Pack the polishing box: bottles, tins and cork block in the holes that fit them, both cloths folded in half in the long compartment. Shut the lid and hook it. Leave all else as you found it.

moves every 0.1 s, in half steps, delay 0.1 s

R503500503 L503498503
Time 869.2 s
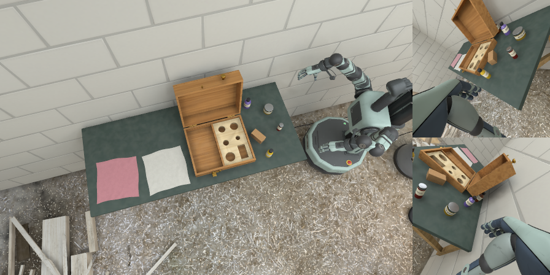C570 R649852473501600500400501509081t513490603i518589604m503590605r489590602e727858486 L667860363500600499600500491081t513510603i518411604m503411605r489410602e745844377

R503498503e497500500 L503496503
R503492503e500494500 L502492501
R504486501e500486500 L502484501e497488500
R504478501e498480499 L503478503e497480500
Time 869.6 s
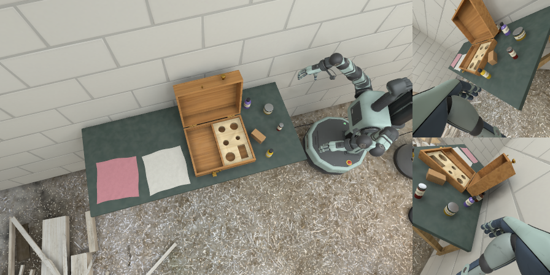C570 R649851473501600500400501509081t513490603i518589604m503590605r489590602e727858486 L667859363500600499600499491081t513510603i518411604m503411605r489410602e745844377

R503472503e497474500 L503470503e497472500
R503464503e497466500 L502464501e497466500
R503458503e493466502 L502456501e496460499
R503452503e483470502 L503450503e497458495
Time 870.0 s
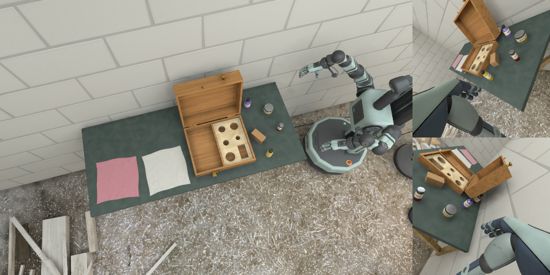C570 R649845473501600500400501508081t513490603i518589604m503590605r489590602e727852486 L667853363500600499600499491081t513510603i518411604m503411605r489410602e746838377

R503448503e481472505 L503446503e496458492
R502446501e489464504 L502444501e496458489
R503448503e497458503 L502448501e497458495
R503450503e499456502 L503450503e497456497
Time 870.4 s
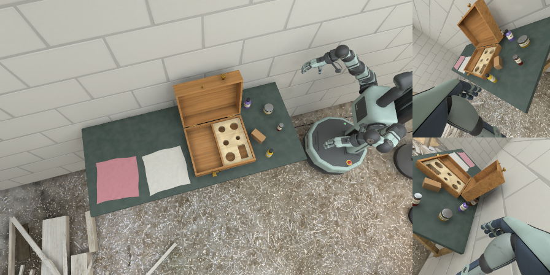C570 R649834473500600500400500508081t513490603i518589604m503590605r489590602e724844486 L667841363500600500600499491081t513510603i518411604m503411605r489410602e745829376

R503450503e500456500 L505452504e496456499
R500454503e500456500 L503452503e497456500
R500454503e500456500 L502454501e499456502
R502450501e500456500 L503450503e498456499
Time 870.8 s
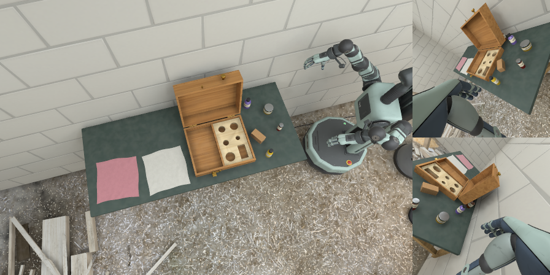C570 R649824473500600500400500508081t513490603i518589604m503590605r489590602e724834487 L667831363500600499600499491081t513510603i518411604m503411605r489410602e745819375

R502450501e500456500 L503450503e497456497
R503450503e500456500 L503450503e497456497
R503450503e500456500 L503452503e496456499
R502454501e498456499 L503456503e497456503
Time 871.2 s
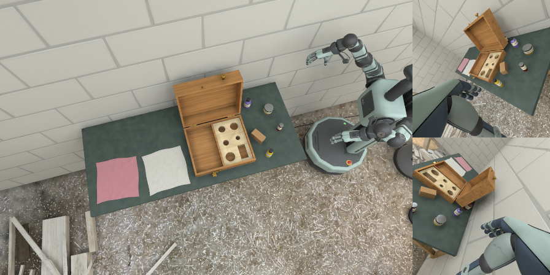C570 R649814473499600500400499508081t513490603i518589604m503590605r489590602e724824487 L667821363500600499600499491081t513510603i518411604m503411605r489410602e745809375

R502454501e498456499 L502454501e499456502
R500452503e500456500 L503452503e498456499
R503450503e500456500 L503450503e497456497
R503450503e500456500 L503450503e497456497
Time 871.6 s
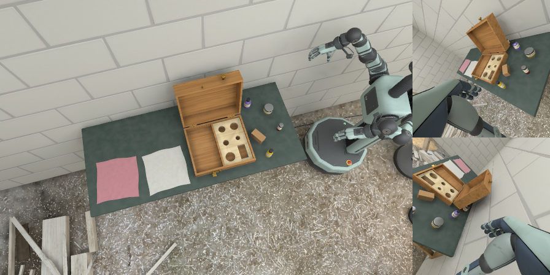C570 R649804473499600500400500508081t513490603i518589604m503590605r489590602e724814487 L667811363501600500600499491081t513510603i518411604m503411605r489410602e745799375

R502450501e500456500 L503452503e497456497
R500452503e500456500 L503452503e498456499
R503452503e500456500 L503452503e497456500
R503452503e500456500 L503452503e497456500
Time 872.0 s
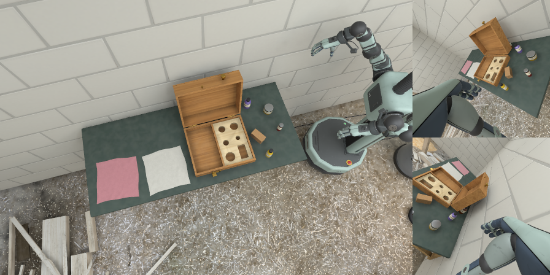C570 R649794473499600500400499508081t513490603i518589604m503590605r489590602e724804487 L667801363501600500600499491081t513510603i518411604m503411605r489410602e745789375

R503452503e498456499 L503454503e497456500
R502452501e500456500 L503452503e497456497
R502454501e498456499 L503452503e497456500
R503452503e498456499 L503452503e497456500
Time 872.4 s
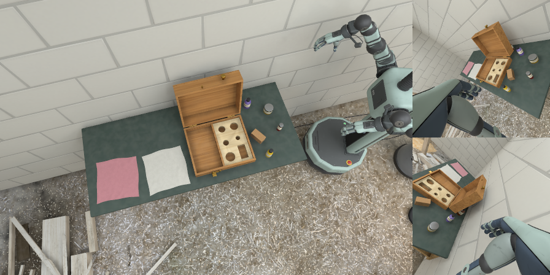C570 R649784472500600500400500508081t513490603i518589604m503590605r489590602e724794487 L667791363501600499600499491081t513510603i518411604m503411605r489410602e745779375

R503452503e498456499 L503454503e499456502
R503452503e500456500 L503452503e497456500
R503452503e500456500 L503452503e498456499
R503452503e500456500 L503450503e497456497
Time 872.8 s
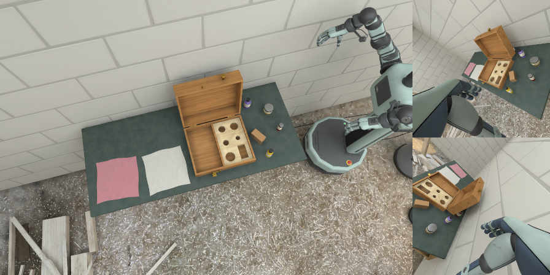C570 R649774472500600500400500508081t513490603i518589604m503590605r489590602e724784487 L667782363500600499600499491081t513510603i518411604m503411605r489410602e745769376

R503452503e500456500 L503452503e496456499
R502454504e498456499 L503454503e496456502
R502460504e503454497 L502460504e498454509
R503468503e519442492 L502466504e498456512
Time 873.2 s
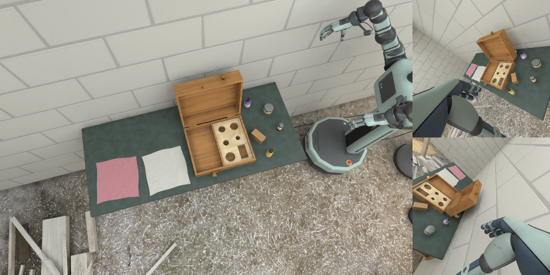C570 R649764473500600500400500508081t513490603i518589604m503590605r489590602e724774487 L667772363500600500600499491081t513510603i518411604m503411605r489410602e745759376

R506474502e517454495 L503472503e497468507
R506480502e506478499 L506480502e497482500
R506490502e496494502 L504488501e496492499
R503496503
